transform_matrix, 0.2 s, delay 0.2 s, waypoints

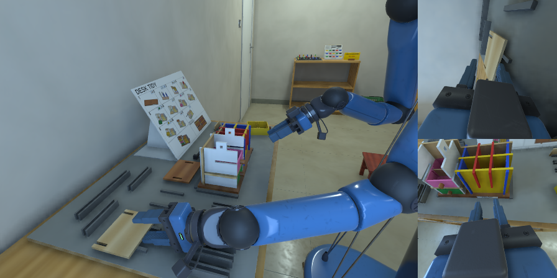R 431 -49 932, 80 17 -57, 21 -98 0, 28. L 679 393 869, 96 0 -27, -27 0 -96, 47. Base. Camera 407 724 1267, 29 -86 -42, -95 -30 -4
right matrix: 0.561 0.210 0.800 0.431 0.122 -0.978 0.171 -0.049 0.818 0.002 -0.575 0.932; gripper: 0.028
left matrix: -0.005 -0.272 0.962 0.679 -1.000 0.003 -0.005 0.393 -0.001 -0.962 -0.272 0.869; gripper: 0.047
base: 0.000 0.000 0.000

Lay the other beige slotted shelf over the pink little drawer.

right matrix: 0.568 0.201 0.798 0.431 0.113 -0.980 0.167 -0.049 0.815 -0.005 -0.579 0.932
left matrix: -0.005 -0.268 0.964 0.683 -1.000 0.002 -0.004 0.393 -0.001 -0.964 -0.268 0.869
base: 0.000 -0.001 0.000
